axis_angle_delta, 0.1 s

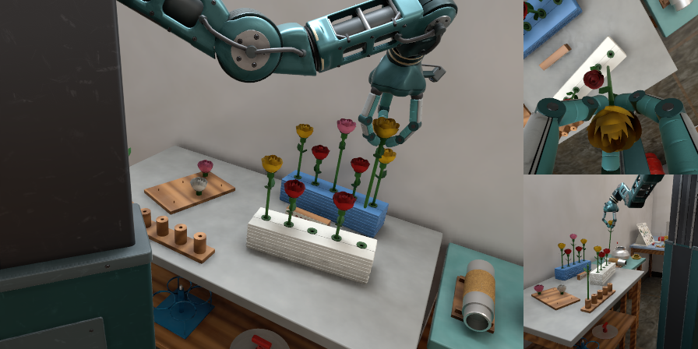R -5 -569 324, 0 0 -100, -87 49 0, 11, tips 0 -12 148, 12 7 149, -14 8 149. Base. Camera -537 -71 583, 80 -38 -46, -39 -92 8

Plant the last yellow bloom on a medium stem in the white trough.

position: 0.0 0.0 -0.1; gripper: 0.0; thumb: 0.0 0.3 -0.1; index: -0.6 -0.3 -0.3; middle: 0.6 -0.5 -0.3
